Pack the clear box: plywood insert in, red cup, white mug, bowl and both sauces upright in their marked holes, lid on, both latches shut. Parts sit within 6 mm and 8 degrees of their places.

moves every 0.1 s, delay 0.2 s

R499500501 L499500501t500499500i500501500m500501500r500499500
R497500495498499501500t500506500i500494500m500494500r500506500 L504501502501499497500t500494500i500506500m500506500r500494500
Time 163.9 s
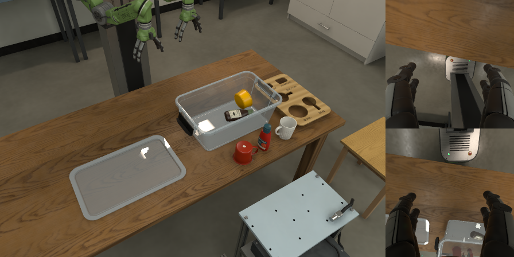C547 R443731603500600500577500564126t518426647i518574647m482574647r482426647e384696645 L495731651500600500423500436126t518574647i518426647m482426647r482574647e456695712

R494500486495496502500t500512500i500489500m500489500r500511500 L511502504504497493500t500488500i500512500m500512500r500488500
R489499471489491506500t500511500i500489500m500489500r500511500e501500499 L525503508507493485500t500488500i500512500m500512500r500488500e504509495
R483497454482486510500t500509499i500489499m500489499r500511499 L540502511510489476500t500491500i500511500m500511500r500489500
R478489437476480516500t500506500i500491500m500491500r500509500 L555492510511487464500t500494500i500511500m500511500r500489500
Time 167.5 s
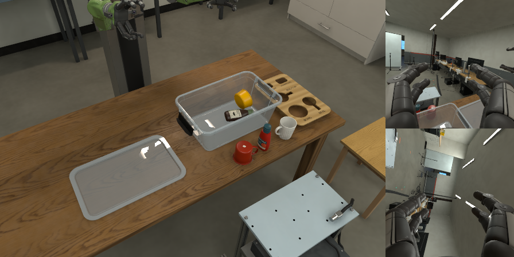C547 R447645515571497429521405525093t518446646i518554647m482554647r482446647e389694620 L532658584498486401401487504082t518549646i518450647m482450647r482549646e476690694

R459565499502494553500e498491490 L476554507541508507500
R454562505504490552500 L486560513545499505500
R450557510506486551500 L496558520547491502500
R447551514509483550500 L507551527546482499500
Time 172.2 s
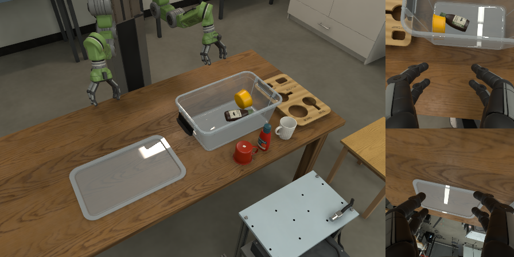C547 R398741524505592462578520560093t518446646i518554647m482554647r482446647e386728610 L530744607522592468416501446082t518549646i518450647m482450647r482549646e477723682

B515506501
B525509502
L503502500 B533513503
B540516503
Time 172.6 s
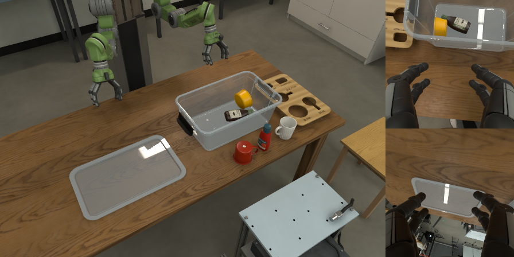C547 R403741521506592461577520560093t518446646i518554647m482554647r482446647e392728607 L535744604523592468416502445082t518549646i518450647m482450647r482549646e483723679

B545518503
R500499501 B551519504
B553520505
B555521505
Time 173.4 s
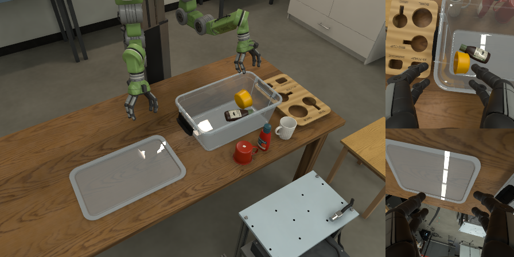C547 R446741499506592462576520562093t518446646i518554647m482554647r482446647e429728587 L576744586523592469418501443082t518549646i518450647m482450647r482549646e518723662

B543517504
B537514503
B530511503
B521508502
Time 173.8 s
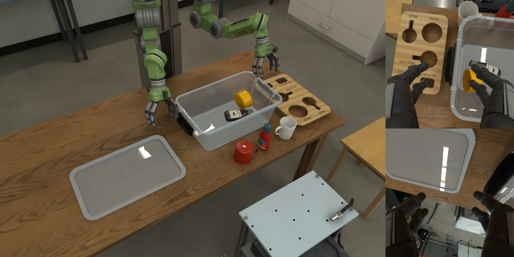C547 R468741489507592462575521563093t518446646i518554647m482554647r482446647e450728577 L597745577523592469418501442082t518549646i518450647m482450647r482549646e538723652

B512505501
hold
hold
hold
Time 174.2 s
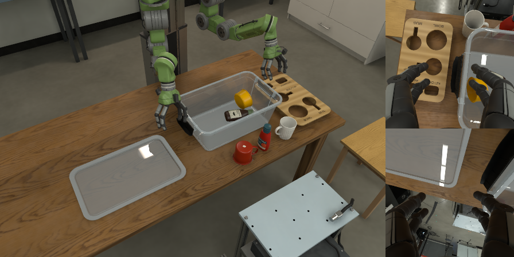C547 R476741485507592462575521563093t518446646i518554647m482554647r482446647e460728572 L605745574523592469419501442082t518549646i518450647m482450647r482549646e547723648

hold
hold
hold
hold
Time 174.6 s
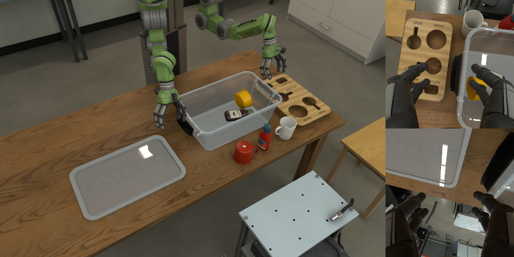C547 R475741486507592462575520563093t518446646i518554647m482554647r482446647e460728572 L604744574524592469419501442082t518549646i518450647m482450647r482549646e548723648

hold
hold
hold
L499500501501502499500
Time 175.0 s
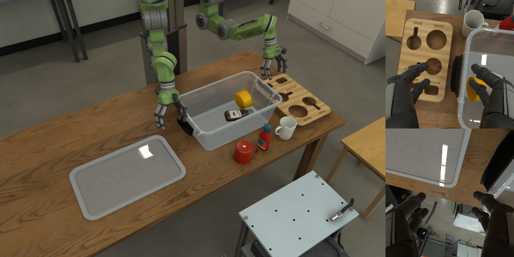C547 R476741486507592462575520563093t518446646i518554647m482554647r482446647e460728572 L604744574524592469419501442082t518549646i518450647m482450647r482549646e548723648

L497500500502505499500e501503499
L493500500503510498500
L490500500504515497500
L487500499506520495500
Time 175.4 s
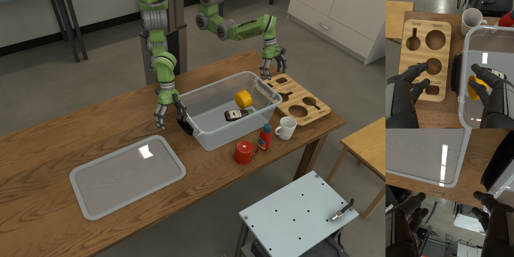C547 R476741485507592462575520563093t518446646i518554647m482554647r482446647e460728572 L603745574523592470416504446082t518549646i518450647m482450647r482549646e548723647

L484500499508525494500
L481501498509531493500
L479502498510536492500
L479502498510538492500
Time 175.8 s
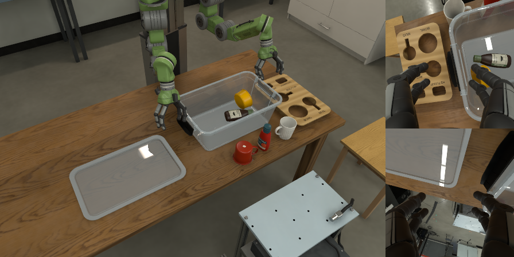C547 R476741486507592462575520563093t518446646i518554647m482554647r482446647e460728571 L597745573521593471404515478082t518549646i518450647m482450647r482549646e546724647

L479503498510539492500
L479504498510540492500
L481504499510540493500
L482504498510540493500
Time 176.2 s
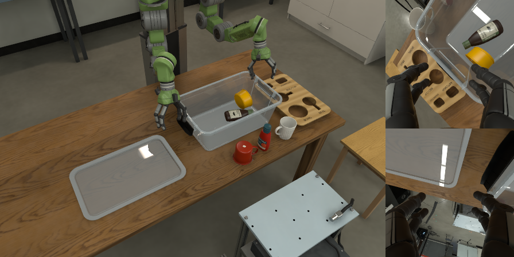C547 R476741485507592462575520563093t518446646i518554647m482554647r482446647e460728571 L588746572518595474411527537082t518549646i518450647m482450647r482549646e544725646

L483505498509540493500
L484506498508541494500
L485506498508540494500
L486506498508540494500
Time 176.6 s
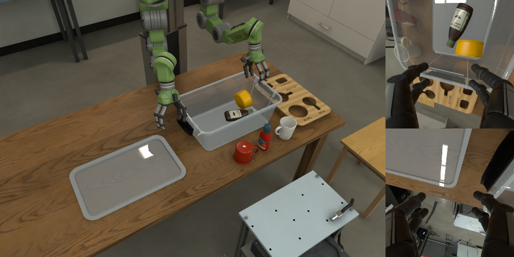C547 R476741485507592462575520563093t518446646i518554647m482554647r482446647e460728571 L580748571514596478453526584082t518549646i518450647m482450647r482549646e542727645

L487507498507541495500
L489508497507541495500
L490509498506541495500
L491509498506541496500e499502496
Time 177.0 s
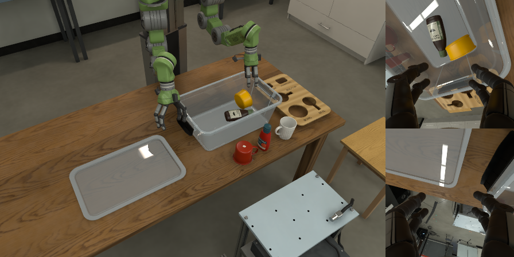C547 R476741485507592462575520563093t518446646i518554647m482554647r482446647e460728571 L574752570510598481513517598082t518549646i518450647m482450647r482549646e541729644

L491509498506541497500e499498496
L491509502509537499500
L492511507511532502500
L494516509510523503500
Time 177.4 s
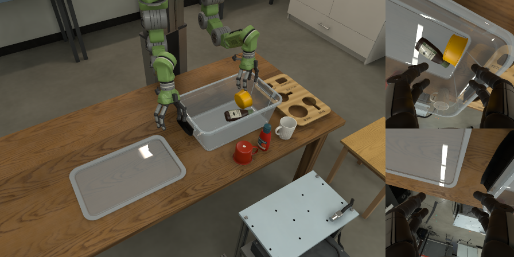C547 R476741485507592462575520563093t518446646i518554647m482554647r482446647e460727572 L570756569506599486568506573082t518549646i518450647m482450647r482549646e540730642

Re500501499 L496521509508513503500e500498499
L498520506505505502500e500502499
L500514503e500505500
L500507502e500504500
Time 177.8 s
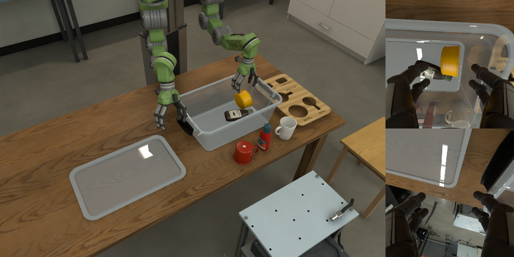C547 R476741485507592462575520563093t518446646i518554647m482554647r482446647e460728572 L567764572500600499586500550082t518549646i518450647m482450647r482549646e541727640

hold
hold
hold
hold
L501500501
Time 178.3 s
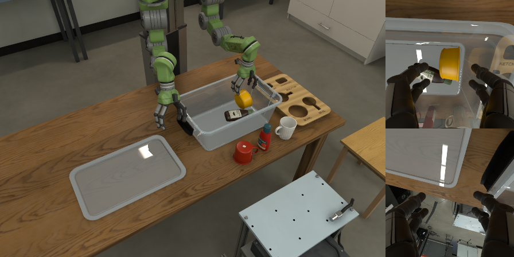C547 R476741485507592462575520563093t518446646i518554647m482554647r482446647e460728571 L567767573500600500586500551082t518549646i518450647m482450647r482549646e541729641

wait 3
L501504501t500495500i500504500m500504500r500495500
L501510500e500505499
L501518500500500499500i500504500m500504500r500495500e499507501
L501522501t500498500i500505500m500505500r500495500
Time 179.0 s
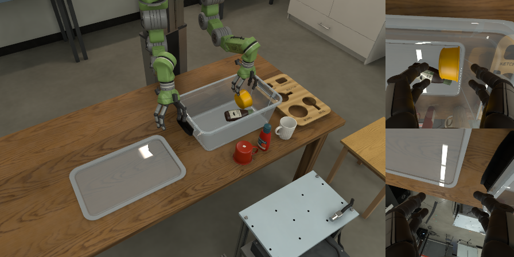C547 R476741485507592462575520563093t518446646i518554647m482554647r482446647e460728571 L568768572500600500586500551079t518547646i518452647m482452647r482547646e541730641

L501520502r500495500
L500514502t500498500i500505500m500505500r500495500
L500507501t500495500i500505500m500505500r500495500
Li500505500m500505500r500495500
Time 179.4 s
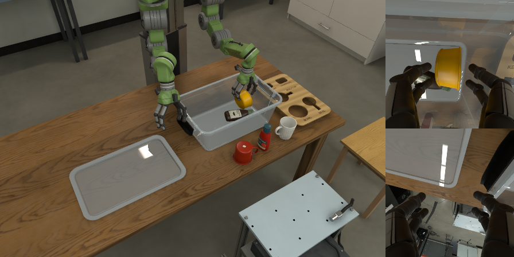C547 R476741485507592462575520563093t518446646i518554647m482554647r482446647e460728571 L568777572500600500586499551071t518544646i518457647m482457647r482542646e540734641

L498499500t500495500i500505500m500505500r500495500
L496500499t500495500i500505500m500505500r500495500
L496500499t500495500i500505500m500505500r500495500
L496500499t500495500i500505500m500505500r500495500
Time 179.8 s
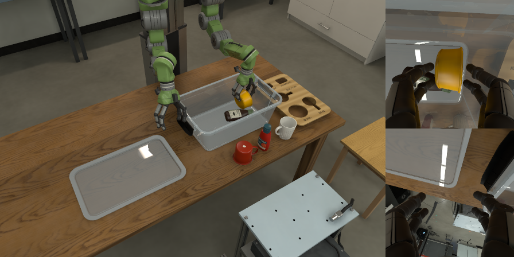C547 R476741485507592462575520563093t518446646i518554647m482554647r482446647e460728571 L568778572501600500586499551060t518538646i518462647m482462647r482536646e540735642

L496500499t500495500i500505500m500505500r500495500
L496500499t500495500i500505500m500505500r500495500
L496500499t500495500i500505500m500505500r500495500
L496500498t500495500i500506500m500506500r500495500
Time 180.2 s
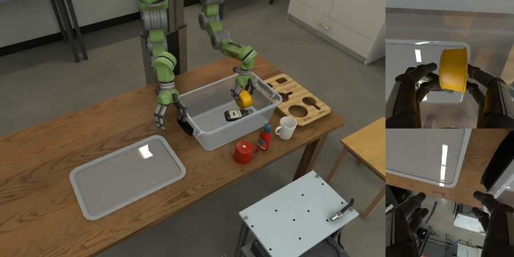C547 R476741485507592462575520563093t518446646i518554647m482554647r482446647e460728571 L566778571501600500586499551048t518532646i518468647m482468647r482531647e540735641

L495500498t500495500i500506500m500506500r500495500
L495499498t500495500i500506500m500506500r500495500
L495498498t500499500i500502500m500506500r500495500
L494497498t500501500i500500499m500506499r500495500
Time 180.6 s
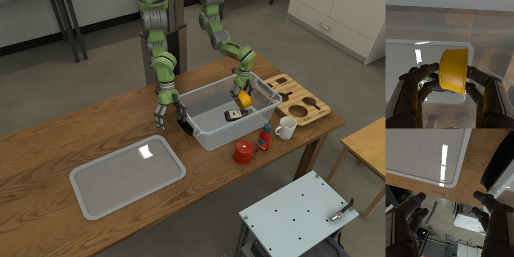C547 R476741485507592462575520563093t518446646i518554647m482554647r482446647e460728571 L564778570501600500586499551037t518526646i518473647m482474647r482525646e539735641

L494496498m500506499r500495500
L495496498m500506500r500495500
L495497498r500495500
L495498498m500504500r500495500
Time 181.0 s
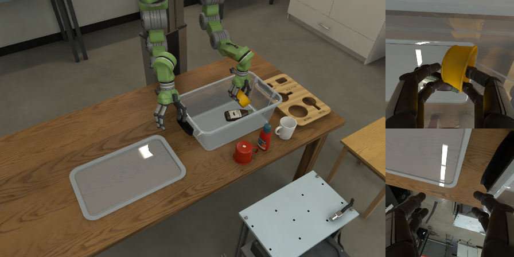C547 R476741485507592462575520563093t518446646i518554647m482554647r482446647e460728571 L561777568501600500586499551036t518527646i518474646m482481646r482519647e538734640

Lm500505500r500495500
L499498501m500505500r500495500
L500493502m500505500r500495500
L500488502m500505500r500495500
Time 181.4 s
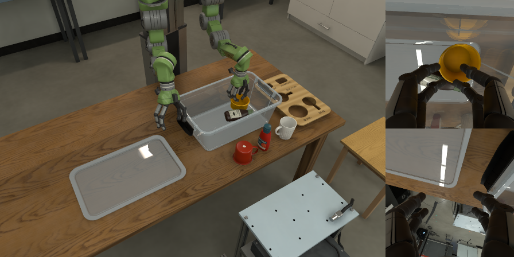C547 R476741485507592462575520563093t518446646i518554647m482554647r482446647e460728571 L560777567501600500586499551037t518527646i518474646m482486647r482514647e538733639

L500486501m500505500r500495500
L500486501m500505500r500495500
L500491501m500505500r500495500
L500497501t500494499i500507499m500507497r500493497
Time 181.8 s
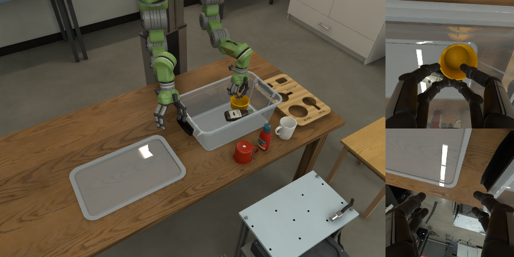C547 R476741485507592462575520563093t518446646i518554647m482554647r482446647e460728571 L560772568501600500586499551037t518527646i518474646m482491647r482508647e538731639

Lt500498500i500501500m500503499r500497499
Lt500496500i500504500
Lt500496501i500503501r500498500
hold
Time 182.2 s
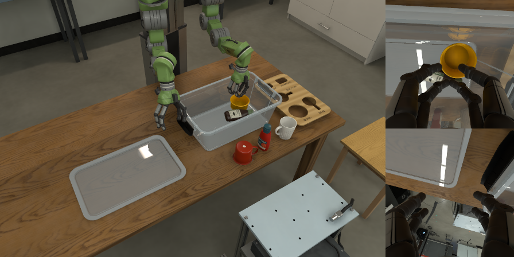C547 R476741485507592462575520563093t518446646i518554647m482554647r482446647e460728571 L560770567501600500586500551030t518524646i518477646m482493647r482506647e538729639

Lt500495500i500504500
Lt500494500i500505500
Lt500494500i500505500
Lt500495500i500505500
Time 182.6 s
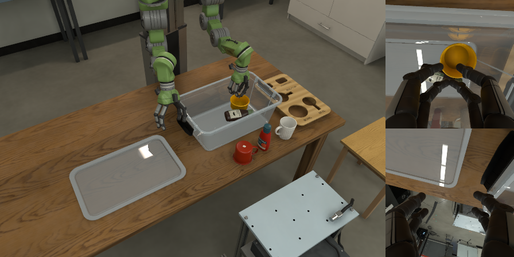C547 R476741485507592462575520563093t518446646i518554647m482554647r482446647e460728571 L560770567501600500586499551022t518519647i518480647m482493647r482507647e538729639

Lt500494500i500505500
Lt500494500i500505500
L501500502500501500500t500504500i500498500m500490499r500510499
L503500503501504500500t500512500i500491500m500485499r500516499
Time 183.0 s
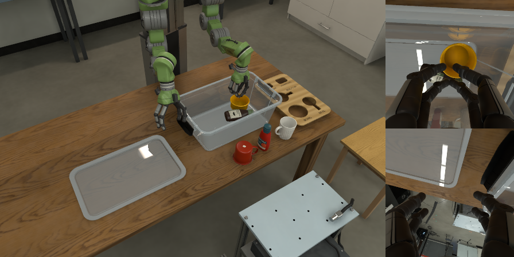C547 R476741485507592462575520563093t518446646i518554647m482554647r482446647e460728571 L560770567501600500586499551007t518510647i518487647m482493647r482507647e538729639

L505500504502507500500t500518500i500485500m500480500r500520500
L506501504503510501500t500518500i500482500m500480500r500521500e503494498
L507503506504517501500t500518500i500481500m500480500r500520500
L509504508507526502500t500518500i500481500m500481500r500519500
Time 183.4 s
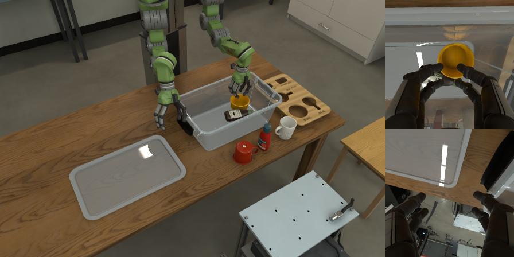C547 R476741485507592462575520563093t518446646i518554647m482554647r482446647e460728571 L561771568501600502590499544030t518524647i518478647m482478647r482522647e539729638

L507510510509528503500t500518500i500481500m500481500r500519500
L503516508507524503500t500518500i500481500m500481500r500519500
L500520505505516502500t500518500i500481500m500481500r500519500
L500517503t500517500i500481500m500481500r500519500
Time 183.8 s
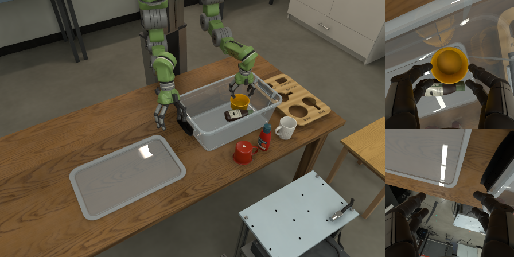C547 R476741485507592462575520563093t518446646i518554647m482554647r482446647e460728572 L564774571500599513600499509075t518546647i518455647m482455647r482545647e540727635

L500510502t500513499i500485499m500485499r500515499
L499505502t500510499
hold
Lm500498500
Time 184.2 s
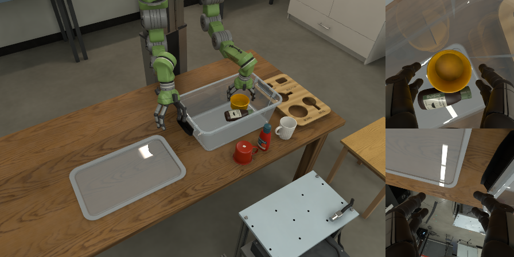C547 R476741485507592462575520563093t518446646i518554647m482554647r482446647e460728572 L564781572500599516600500499115t518565647i518434647m482434647r482566647e540731634

Li500499500
Lt500503499
hold
hold
hold
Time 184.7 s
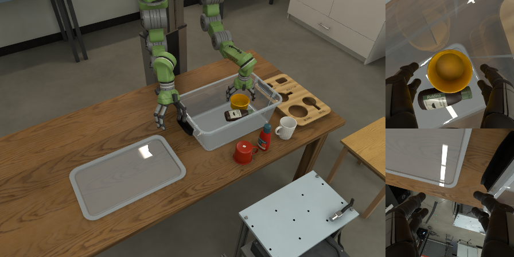C547 R476741485507592462575520563093t518446646i518554647m482554647r482446647e460728572 L564781572500599516600500499120t518567647i518431646m482431646r482568646e540732635

hold
Lt501504498
hold
hold
Lt500504499
hold
Lt500504500
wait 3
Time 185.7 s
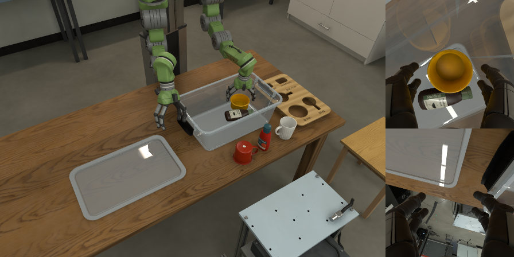C547 R476741485507592462575520563093t518446646i518554647m482554647r482446647e460728572 L564781572500599516600500500121t518569646i518431646m482431646r482568646e540732635

hold
Lt501502499
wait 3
Lt500502500
hold
Lt500501500
hold
hold
L502506502t500496500i500505500m500506500r500494500
L503513502t500495500
L503516502i500505500
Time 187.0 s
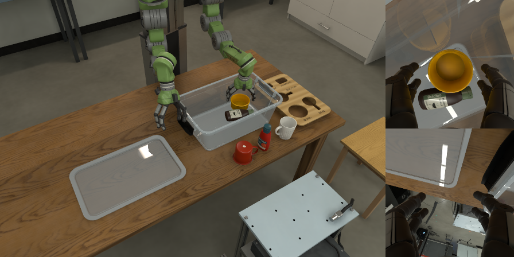C547 R476741485507592462575520563093t518446646i518554647m482554647r482446647e460728572 L564781572500599516600500499122t519569647i518431646m482431646r482568646e540732635

L502515501499500500500t500498499i500505500m500505500r500495500
L500510501t500500499i500505500m500505500r500495500
L500503502t500500499i500505500m500505500r500495500
Lt500498500i500505500m500505500r500495500
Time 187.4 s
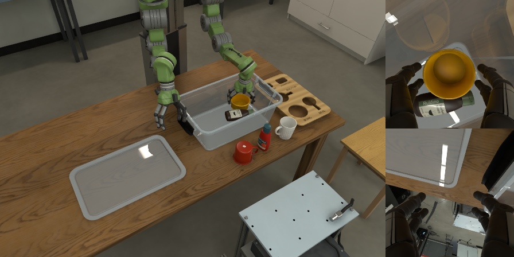C547 R476741485507592462575520563093t518446646i518554647m482554647r482446647e460728572 L565787572500599516600500499108t518561647i518437647m482438646r482562646e541736635

Lt500497500i500505500m500505500r500494500
Lt500496500i500505500m500505500r500494500
Lt500496500i500505500m500506500r500494500
Lt500496500i500501500m500506500r500499500
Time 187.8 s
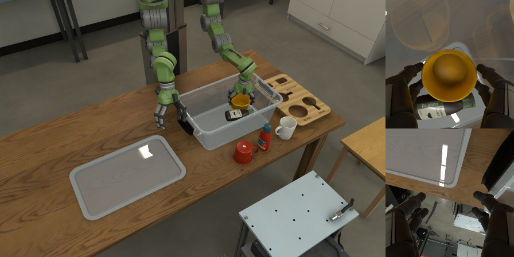C547 R476741485507592462575520563093t518446646i518554647m482554647r482446647e460728572 L565788572500599516600500499100t518559647i518443646m482444646r482555646e541736635

Lt500496500m500501500
Lt500499501i500505501m500504501r500495501
L500498501t500494501i500513501m500511501r500487501
L500493501t500489501i500520500m500520500r500480500
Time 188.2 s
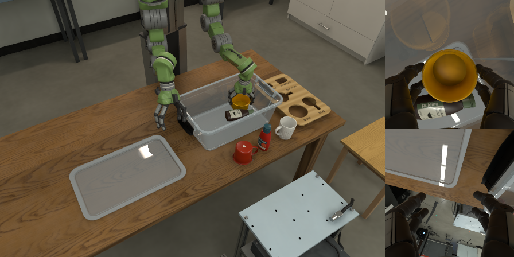C547 R476741485507592462575520563093t518446646i518554647m482554647r482446647e460728572 L565788572500599516600500499095t518556646i518444646m482447646r482554646e541736635

L500488501t500487501i500520500m500520500r500479500
L500486501
L500486502t500489500i500516500
L500491501m500519499
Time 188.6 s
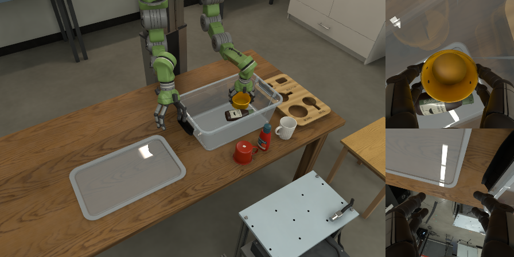C547 R476741485507592462575520563093t518446646i518554647m482554647r482446647e460728572 L565785572500599516600500499089t519554647i518449647m482449647r482551647e541735635

L500496501
hold
hold
L500498501
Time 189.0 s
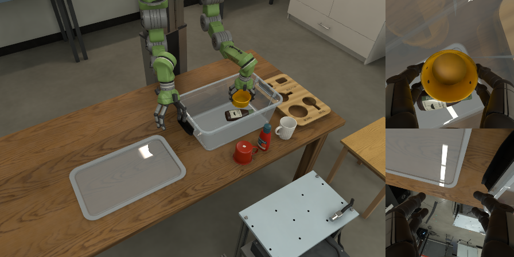C547 R476741485507592462575520563093t518446646i518554647m482554647r482446647e460728572 L565782572500599516600500499089t519554647i518449647m482449647r482551647e541732635

L500494500500497500500
L503486494502484499500
L506479487504470497500
L505474483503462496500
L503471482501461496500
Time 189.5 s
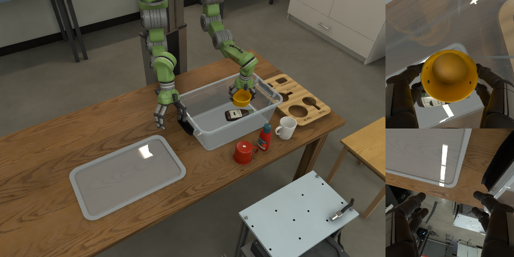C547 R476741486507592462575520563093t518446646i518554647m482554647r482446647e460728572 L566779571499599517600499510089t519554647i518449647m482449647r482551647e541729633

L497467482497463496500
L490463481491466496500
Re500499499 L482459482485469496500e491493510
L476458483481472497500
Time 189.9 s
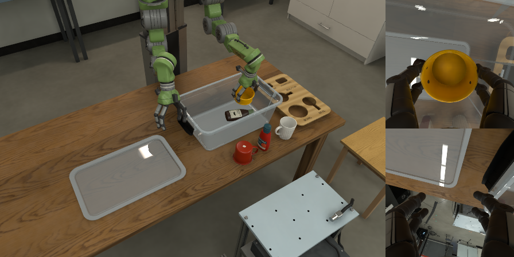C547 R476741485507592462575520563093t518446646i518554647m482554647r482446647e460728572 L566767563495598517578494562089t519554647i518449647m482449647r482551647e544714625

L470460487480473499500
L465462491480472501500
L459468499481470505500
L455473507483469510500
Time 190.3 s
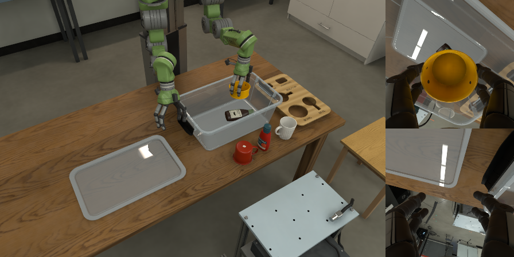C547 R476741485507592462575520563093t518446646i518554647m482554647r482446647e460727572 L556749554497599488544512589089t519554647i518449647m482449647r482551647e539712632

L453482518486470513500
L453489527490471515500
L455498535494472517500
L458505541498474518500
